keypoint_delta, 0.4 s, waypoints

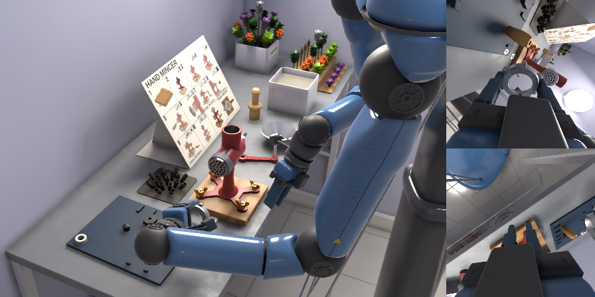R 142 822 993, -37 92 -7, -64 -31 -70, 23. L -59 795 886, 30 46 84, -10 -86 51, 73. Base. Camera 901, 1 55 83, 100 -1 0

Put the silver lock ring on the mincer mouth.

R500500500 L511502534479480503554435522 B500500500
